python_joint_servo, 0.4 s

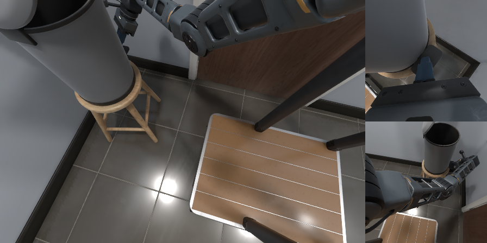R joints 51 35 -20 53 50 -82 95, 863 -307 513, 43 46 -78, 72 -69 0, 0. Torso joints 174. Camera 439 161 1028, 10 -35 -93, -96 -27 0
arm.servo_j([0.895, 0.618, -0.353, 0.925, 0.880, -1.436, 1.652])
arm.gripper.move(0.000)
torso.move(0.174)

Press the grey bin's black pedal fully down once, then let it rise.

arm.servo_j([0.966, 0.583, -0.338, 1.112, 0.866, -1.581, 1.709])
arm.gripper.move(0.049)
